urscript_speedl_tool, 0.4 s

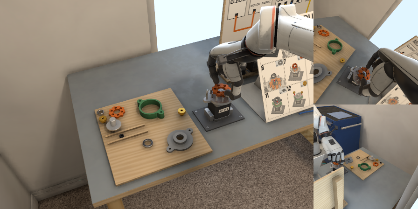R 163 523 630, 0 100 1, -34 -1 94, 27, tips 22 33 159, 23 99 160, 9 64 89, -14 61 80, -31 59 72. Camera 635, -5 67 74, 100 7 0

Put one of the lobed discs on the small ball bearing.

speedl(in_tool([-0.002, 0.000, 0.006, 0.00, 0.00, 0.00]), a=5)
rq_move(233)
set_thumb([0.000, 0.000, 0.000])
set_index([0.000, 0.000, 0.000])
set_middle([0.000, 0.000, 0.000])
set_ring([0.000, 0.000, 0.000])
set_little([0.000, 0.000, 0.000])
